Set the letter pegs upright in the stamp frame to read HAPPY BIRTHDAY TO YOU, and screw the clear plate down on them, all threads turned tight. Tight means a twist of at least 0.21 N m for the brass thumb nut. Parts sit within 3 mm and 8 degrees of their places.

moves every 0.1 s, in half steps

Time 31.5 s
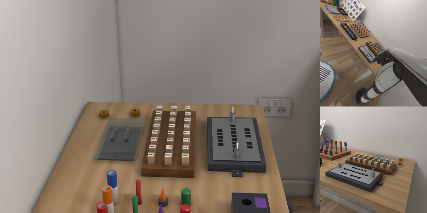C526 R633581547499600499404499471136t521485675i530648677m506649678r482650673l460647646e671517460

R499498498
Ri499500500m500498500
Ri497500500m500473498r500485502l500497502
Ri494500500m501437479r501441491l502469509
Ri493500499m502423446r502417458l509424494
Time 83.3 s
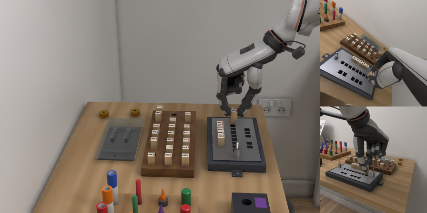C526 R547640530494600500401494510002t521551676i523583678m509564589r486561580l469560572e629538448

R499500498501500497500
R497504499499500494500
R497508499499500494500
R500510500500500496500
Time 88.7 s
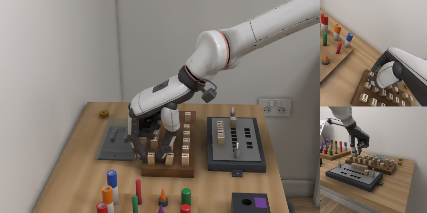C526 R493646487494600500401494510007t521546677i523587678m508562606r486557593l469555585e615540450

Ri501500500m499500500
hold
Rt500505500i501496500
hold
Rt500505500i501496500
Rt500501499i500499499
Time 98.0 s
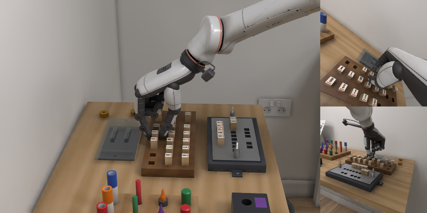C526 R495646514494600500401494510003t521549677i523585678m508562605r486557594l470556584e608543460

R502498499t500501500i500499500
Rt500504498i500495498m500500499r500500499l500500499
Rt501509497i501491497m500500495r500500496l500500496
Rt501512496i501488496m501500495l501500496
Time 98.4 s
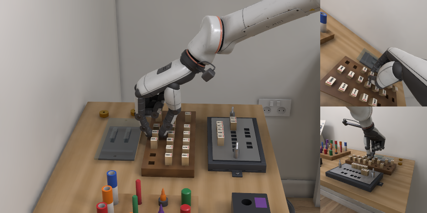C526 R495646514494600500401494510002t521550676i523583678m508562604r486557592l470556583e608543460

Ri501490497m501500495r500500496l501501496
R502492499m501500496r500500496l501501496
R502478499m500500496r500500496
R502460499i502490497m500500496r500501496l500501497
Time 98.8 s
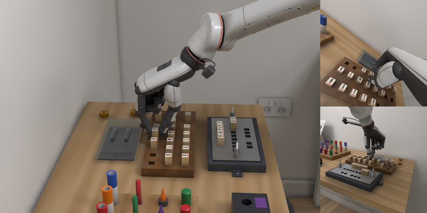C526 R495644514494600500401494510001t521551676i522583678m509563597r486557586l470557577e609543459

R504446500m500500496r500501496l500501497
R517444501m500500496r500501496l500501497
R541458506m500500496r499501496l500501497
R565474510m500500496r499501497
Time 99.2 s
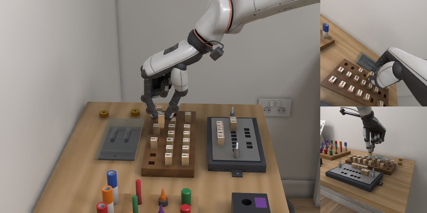C526 R501634515494600501401494510001t521551676i523583678m509563592r486558581l469558573e614541456

R586488511
R599498513m500501498r500502499l500501499
R603500512
R604500514
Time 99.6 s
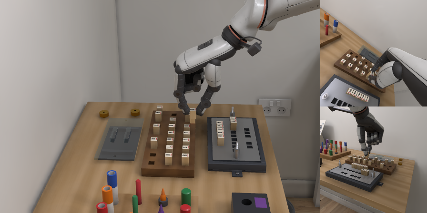C526 R521633518493600501401492510001t521551676i523583678m510564590r486560580l469559572e625538449

R606500513r499502499
R602502513
R592504512
R571514509
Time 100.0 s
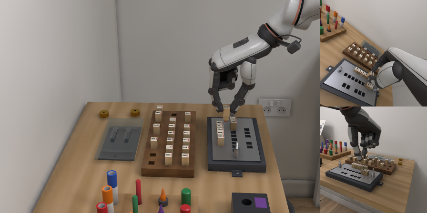C526 R542633521492600501401492510001t521551676i523583678m510564590r485561579l469560572e633538441

R542528503
R517534501
R504532500
R502522499
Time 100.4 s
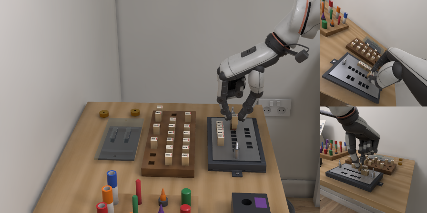C526 R546640521493600500401493510001t521551676i523583678m510564590r485561579l469560572e633538441

hold
R500502500
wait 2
R499500498
R500504500
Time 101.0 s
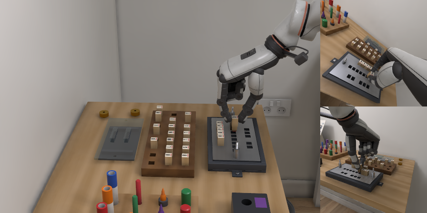C526 R546641521494600501401494510001t521551676i523583678m510564590r485561579l469560572e632538442

R500508500501502502500
R500510500
R500510500
R500510500
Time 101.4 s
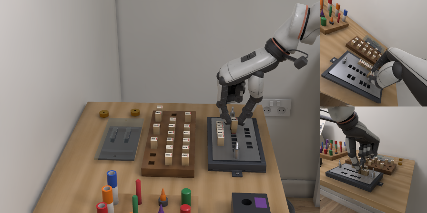C526 R546642521493600501401493511001t521551676i523583678m510564590r485561579l469560572e632538442

R499510498
R501510497
R502510499
R502510499
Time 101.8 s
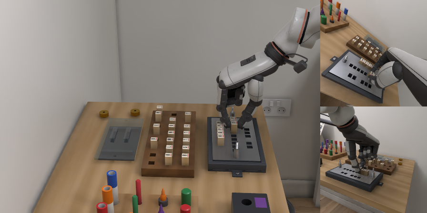C526 R546645521493600501401493511001t521551676i523583678m510564590r485561579l469560572e632538443

R500508500
hold
hold
Rt501508498i501491497
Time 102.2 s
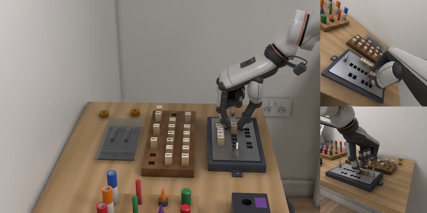C526 R546646521493600501401493511001t521551676i523583678m510564590r485561579l469560572e631538444

Rt500503499i500497499
Rt500499500i500501500
Rt500499500i500501500
Rt500498500i500502500
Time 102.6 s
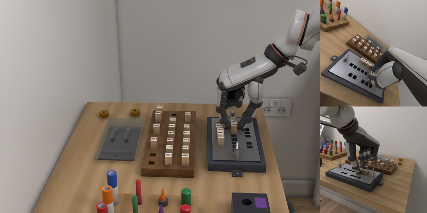C526 R546646521493600501401493511004t521549676i523584678m510564590r485561579l469560572e631538444

Rt500498500i500502500
hold
Ri499503500
hold
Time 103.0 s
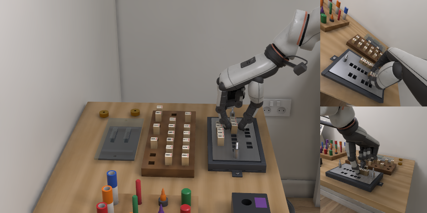C526 R546646521493600501401493511006t521547676i523584677m510564590r485561579l469560572e631538444

Ri499504501
Rr501500500l499500500
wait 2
Ri500504501
R499494498i500505501r499500500l501500500
R499482498
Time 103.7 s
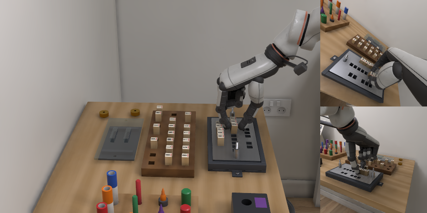C526 R546646521493600501401493511006t521547676i523585678m510564589r486561579l467559572e631538444

R496468500
R490458503
R476458510t500499500i499499500m500500503r500499502l501500502
R451470520m500497506l502496504
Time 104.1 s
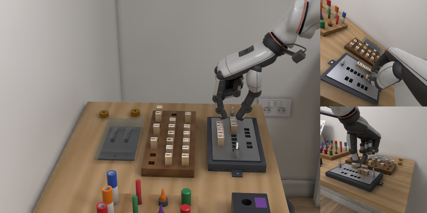C526 R544639522493600501401493511008t521547676i523590678m510564590r485561579l468560572e632538442

R428486527t500498500m499499510r500497509l501498504
R413494534m499500507r500498506l501498507
R408498537m500500504
R407500535501498502500m500500503r500498505l501500503
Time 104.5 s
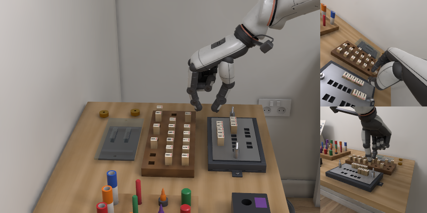C526 R526636529494600500401494511009t521545676i522589678m509562599r486558587l469556580e623539454

R407500535m500500503l501500502
R405500536501500502500m500500503r500499504l501500502
R411502535m500500503r500501503l500500502
R420512530m500500503l500500502
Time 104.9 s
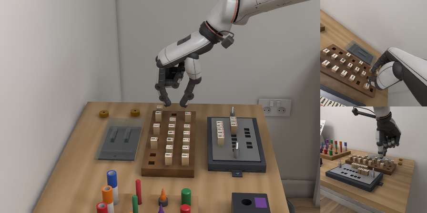C526 R506636537496600500401496510009t521545676i522588678m509562603r486557592l469556582e609544467

R441522522m500500503
R468534512l501499501
R489538505l501499501
R498532501
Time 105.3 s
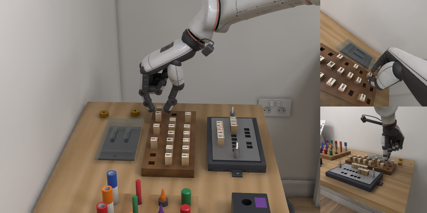C526 R497643541495600500401495510008t521545676i522588678m509562606r486557594l470556584e602549473

R502522499
hold
hold
R502498499
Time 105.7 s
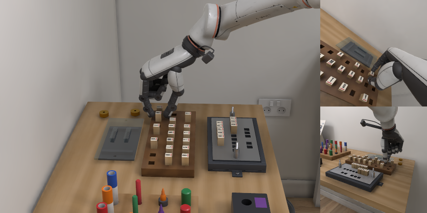C526 R497646541494600500401494510008t521545676i522588678m509562606r486557594l470555584e602549473

hold
Rt500503501i500495500
Ri500494500
Rt501504500i501494500
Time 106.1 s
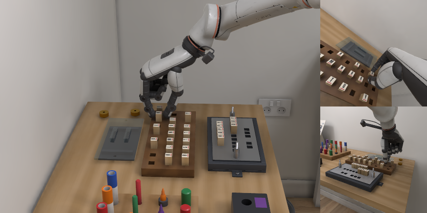C526 R497646541494600501401494510006t521547677i522586679m509562606r486557594l470555584e602549473

Rt501506500i501494500
Rt500502499i500497499
Rt501506498i501493497m500500498r500500498l500500499
Rt501510497i502488496m500499495r500500496l501500496
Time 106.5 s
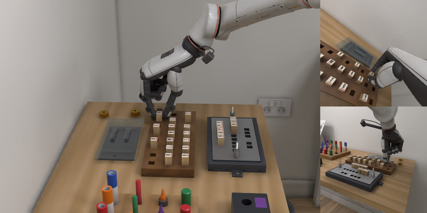C526 R497646541494600501401494510002t521548677i522583679m509562606r486557594l470555584e602549473

Rt501514496i502487496r500500496
R502492499t501513496i502488496m500500495r500500496l501501496
R502478499m500500495r500500496l501501496
R503460498r500500496
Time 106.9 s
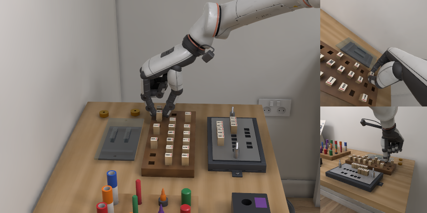C526 R497645541494600501401494510001t521550676i523581678m509562599r486557588l470556579e602549473

R505444497m500500496r500501496l500501497
R514442489m500500496r500501496l500501497
R536456478
R560476464m500500496r499501496l500501497
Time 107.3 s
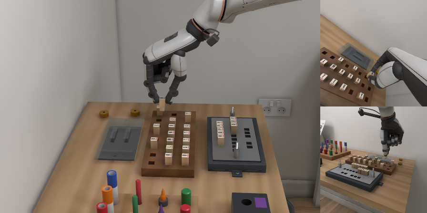C526 R501634539494600501401494510001t521550676i523581678m510562594r486558583l470557575e607545468

R579488452
R590496443m500501497r500502498l500501498
R594500443
R594500443m500502498r500502499l500501499
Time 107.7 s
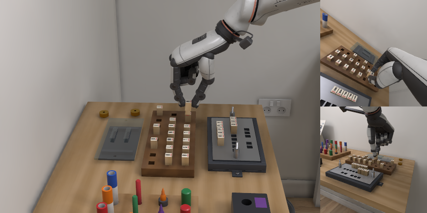C526 R519633528493600502401493510001t521550676i523581678m510562590r486559580l469559573e621539455

R595500445
R595500452498498497500
R591502466
R575510478
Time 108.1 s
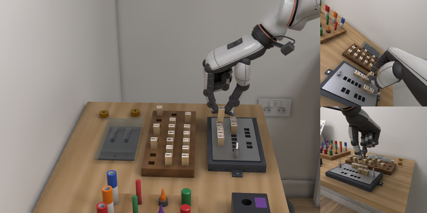C526 R539633518492600502401492510002t521550676i523581678m510564589r486560580l469559572e634538440

R548524490
R521534496
R508534498
R501526497
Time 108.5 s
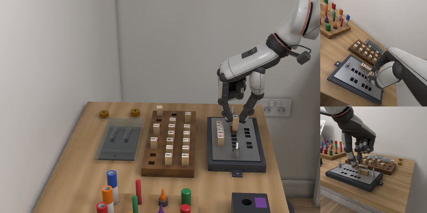C526 R546639517493600501401493510002t521550676i523581678m510564589r486560580l469559572e635538438

hold
R500502500
hold
hold
R500500500499500498500
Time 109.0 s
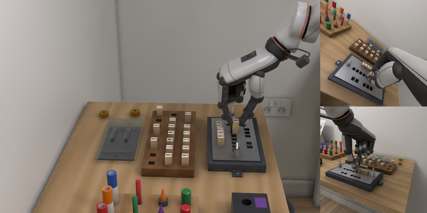C526 R546640517494600501401494509002t521550676i523581678m510564589r486560580l469559572e634538439

R498504501500502496500
R497508502501502495500
R498510501
R500510500499500498500
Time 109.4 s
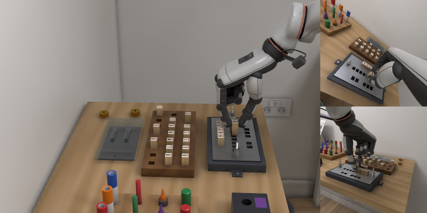C526 R545642517497600501401497510002t521550676i523581678m510564589r486560580l469559572e634538440

R500510500
R500510500
R502510499
R502510499
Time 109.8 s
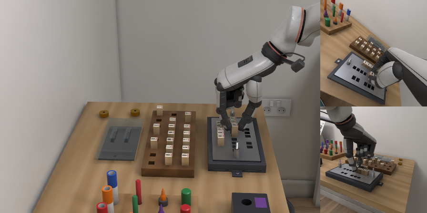C526 R545644517497600500401497510002t521550676i523582678m510564589r486560580l469559572e633538441

R502510499
R501508497
hold
hold
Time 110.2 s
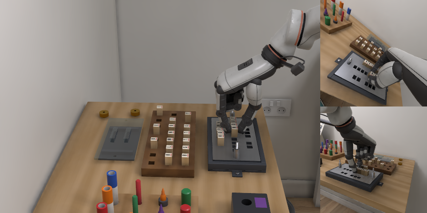C526 R545646517497600500401497510002t521550676i523582678m510564589r486560580l469559572e632538442

hold
Rt501507498i501492498
Rt500501500i500499500
Rt500499500i500501500
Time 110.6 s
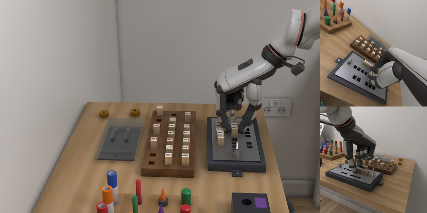C526 R545646517497600500401497510003t521549677i522583679m510564589r486560580l469559572e632538442

R500500500t500498500i500501500
Rt500498500i500502500
R500500500t500498500i499503500
hold
Ri499504500
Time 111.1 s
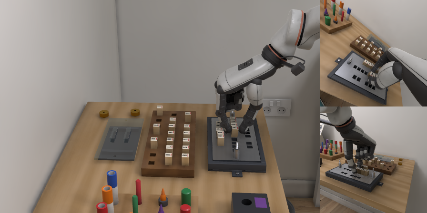C526 R545646517497600500401497510006t521546677i523583678m510564589r486560580l469559572e632538442

hold
Rt500501500i499504500
Ri499505501
hold
Ri499506501
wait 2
R497486499i499506502
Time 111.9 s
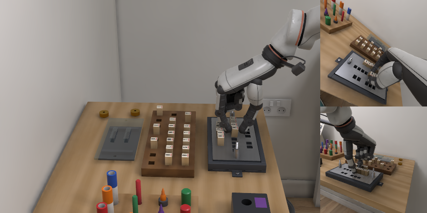C526 R546646517497600500401497510006t521547677i522585677m510564589r486560580l469559572e632538442

R497472499i499507502
R492460498
R482456497
R455466492501500502500t500499500i500498500m500500503r501497504l500499502
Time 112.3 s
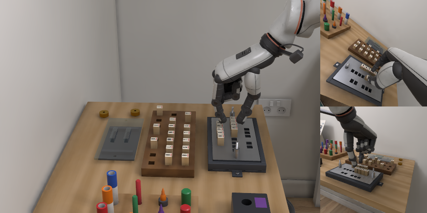C526 R542638517497600501401497510009t521547677i522591679m510564589r486560580l469559572e634538440

R427478488i500497499m499498510r500498509l500497508
R412492486499498503500m499499507r500500507l500498505
R406500484i500498499m499499510r499499504l501498508
R415510486500500504500m500500508r499500503
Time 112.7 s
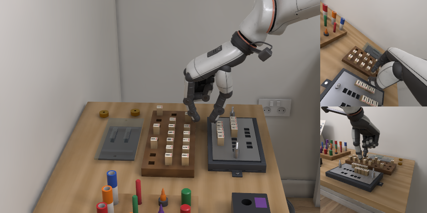C526 R526636514497600500401497509008t521546677i522588678m509562598r486558588l469557579e628538446

R429518487l502498504
R457532491r500500503l501500502
R482540497500500504500m500500501r500500503l501500502
R497538499r500500503
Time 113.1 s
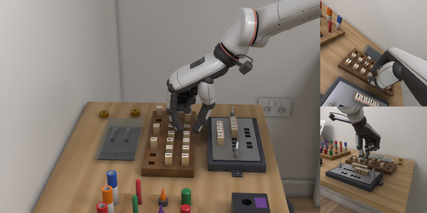C526 R515644512495600500401495509008t521546677i522588678m509562605r486558592l470555584e622539451

R502526499r500499502
R502512499
R502502499501500502500
hold
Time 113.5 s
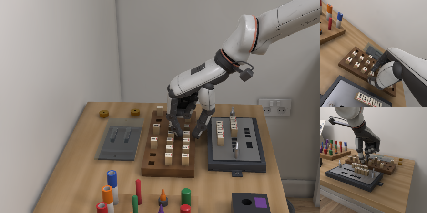C526 R515646512494600500401494510008t521546677i522588678m509562605r486557594l470555585e621539452

hold
Rt500503500i500498500
Rt500505500i500496500
Ri500495500
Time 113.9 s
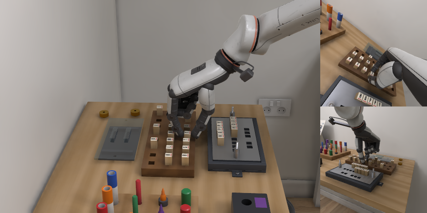C526 R515646512494600500401494510004t521548677i522586678m509562605r486557594l470555585e621539452

Rt500505500i500495500
Rt500502499i500498499
Rt501506498i501494498m500500498r500501498l500500498
Rt501510496i502489496m500499495r500500496l501500496
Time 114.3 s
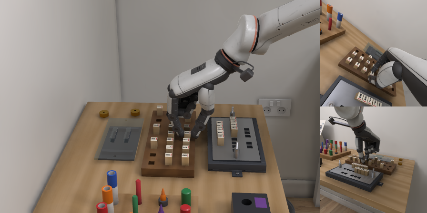C526 R515646512494600500401494510001t521551676i522584678m509562604r486557592l470556584e621539452

Rt501512496i502488496r500500496
R500498500m500500495r500500496l501501496
R500486500m500500495r500500496l501501496
R502468499r500501496
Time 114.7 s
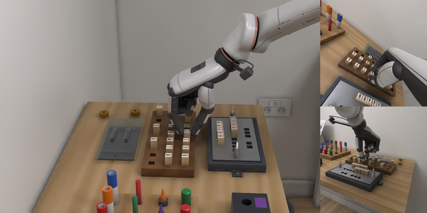C526 R515644512494600500401494510000t521551676i523583678m509562597r486557587l470556578e622539452

R504450500m500500496r500501496l500501497
R509442499m500500496r500501496l500501497
R531452500
R557470498m500500496r500501497l500501497
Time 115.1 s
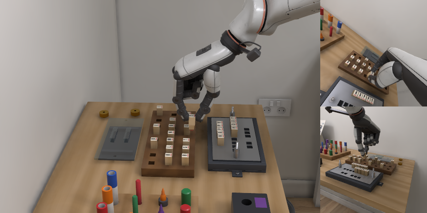C526 R520634512494600501401494510000t521551676i523583678m510562593r486558583l470558575e626538447

R582486497
R598496499m500501497r499502498l500501498
R598504499
R586508499m500502498r499502498l500501499
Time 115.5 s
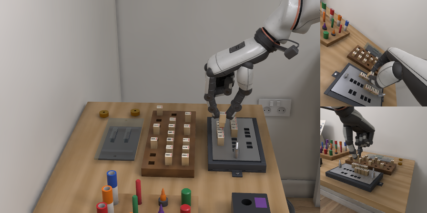C526 R539633512493600501401492510001t521551676i523583678m510563590r486560580l469559573e636538437

R556520499
R528532500
R511536498
R503528498
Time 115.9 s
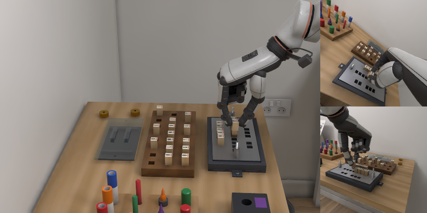C526 R545639512493600501401493510001t521551676i523583678m510564589r486560579l469560572e637538435

R500514500
R500504500
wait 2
R500502500
R500506500501500497500
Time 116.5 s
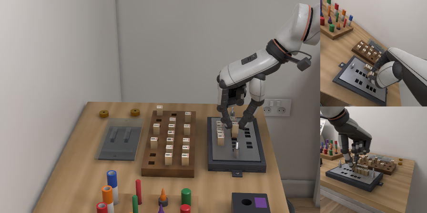C526 R545641512494600501401494509001t521551676i523583678m510564589r486560579l469560572e636538436

R501510502
R500510500
R502510499
R502510499
